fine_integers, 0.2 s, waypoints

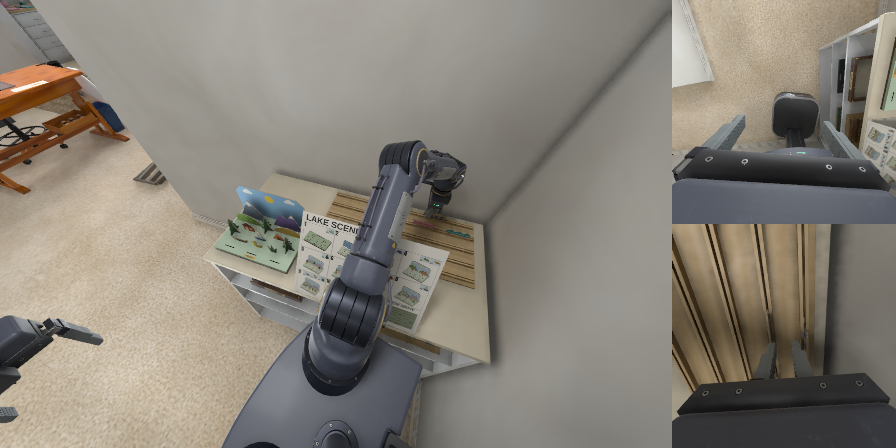R 11 -776 904, 1 -5 -100, 21 -98 5, 22. L 420 149 1153, 0 0 -100, 0 -100 0, 110. Base. Head -58 52. Camera 11 -66 1589, 33 -52 -79, -85 -53 0
1129,-77577,90450,30769,3294,89,2177,41990,14937,115289,-31401,2,31,11000,0,0,0,-10098,9015

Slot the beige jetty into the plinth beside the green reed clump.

-826,-79329,89732,30716,3284,73,2177,41993,14946,115285,-31406,1,16,11000,-2,-1,0,-10096,9014
